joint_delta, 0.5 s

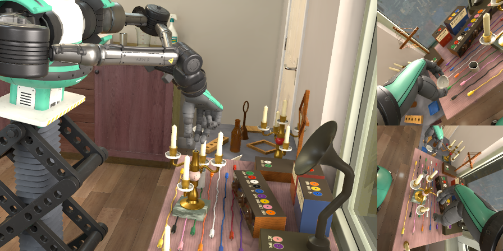R joints 106 63 -102 107 106 -58 -31, 482 -188 310, -1 -13 -99, 35 93 -12, 34, tips 15 22 125, 24 72 126, 7 71 126, -10 40 66, -21 40 60. L joints 93 63 -107 131 37 -65 79, 440 162 220, 1 1 -100, -100 7 0, 35, tips 15 -21 124, 24 -71 125, 6 -71 125, -10 -43 56, -22 -42 51. Torso joints 245. Base. Camera 646 -1237 703, -16 93 -32, 98 19 6

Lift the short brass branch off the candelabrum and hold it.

R454385530431560441323499t500500500i500500500m500500500l500500500 L388554470423363544617485t501489498i499506499m500504499r500500500l501501501 B500500500
